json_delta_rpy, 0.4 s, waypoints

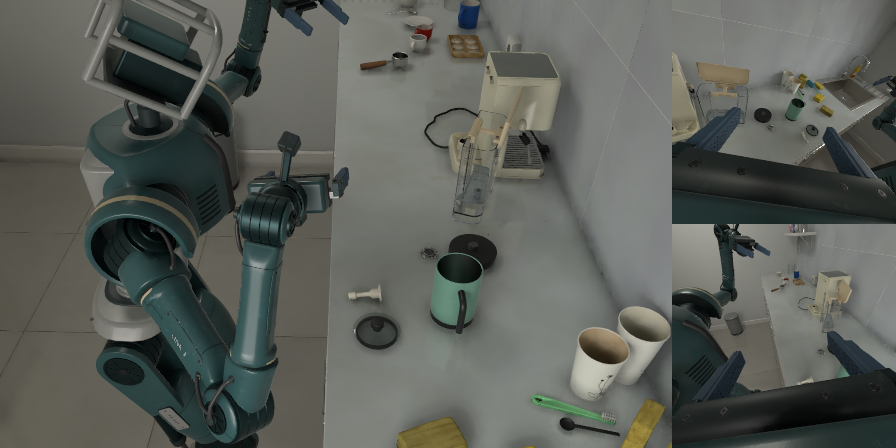R 322 -181 414, 19 93 -31, 97 -15 17, 110. L 337 355 458, 69 -62 -36, -64 -76 8, 110. Base. Camera 375 -1028 986, -1 79 -62, 100 1 1

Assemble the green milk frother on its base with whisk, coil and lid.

{"right": {"position": {"x": 0.1, "y": -0.3, "z": -0.4}}, "left": {"position": {"x": 103.4, "y": -21.2, "z": -64.5}, "rotation": {"roll": -8.1, "pitch": 9.8, "yaw": 1.2}}, "base": {"forward": -0.6, "left": -0.3, "turn_left": 0.0}}
